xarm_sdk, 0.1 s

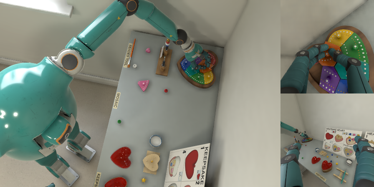R 365 -201 379, 50 86 -7, 86 -51 -1, 126, tips 0 -75 146, 12 74 147, -12 74 147. L 423 708 52, 64 20 -75, -12 -93 -35, 2, tips 0 11 145, 12 -5 145, -12 -12 147. Base. Camera 601 -98 1592, -21 30 -93, 79 61 2
right.set_servo_cartesian([365.1, -200.7, 378.5, -171.6, -86.1, 51.3])
right.set_gripper_position(850)
right.move_thumb(0.0, -74.9, 145.6)
right.move_index(11.5, 73.6, 146.7)
right.move_middle(-11.5, 73.6, 146.7)
left.set_servo_cartesian([423.4, 707.6, 52.0, -154.7, -34.5, -22.3])
left.set_gripper_position(17)
left.move_thumb(0.0, 11.2, 145.4)
left.move_index(11.5, -5.0, 145.3)
left.move_middle(-11.5, -11.7, 147.3)
base.move(0.0, 0.0, 0.0)

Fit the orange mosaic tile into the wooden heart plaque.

right.set_servo_cartesian([365.0, -200.8, 378.7, -171.6, -86.1, 51.2])
left.set_servo_cartesian([421.2, 707.2, 49.0, -154.7, -34.5, -22.3])
left.set_gripper_position(3)
left.move_thumb(0.0, 7.7, 143.9)
left.move_index(11.5, -4.4, 144.9)
left.move_middle(-11.5, -5.2, 144.5)
base.move(-0.1, -0.1, 0.0)
